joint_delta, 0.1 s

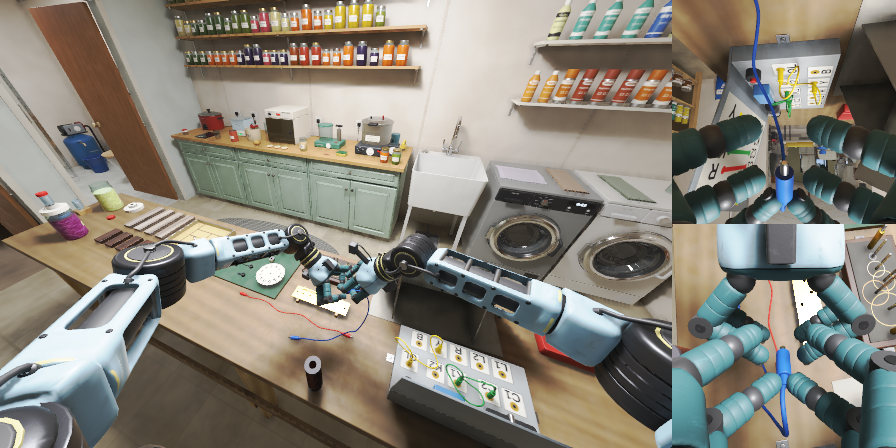R joints 80 17 -90 84 -93 50 -103, 516 109 252, 15 57 -81, 98 -22 3, 27, tips 19 -22 131, 19 22 131, -19 9 128, -19 -9 128. L joints 74 42 -95 70 -43 64 -4, 518 117 197, -15 -75 -64, 98 -21 1, 24, tips 19 20 109, 19 -20 109, -19 -19 109, -19 20 109. Torso joints 874. Base. Camera 139 28 730, 77 25 -59, 30 -95 0

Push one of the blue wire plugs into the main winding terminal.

Ri500500500m500493496r500507497 L508514497510494501511499t500500500i500500500m500499500r500500500 B500500500
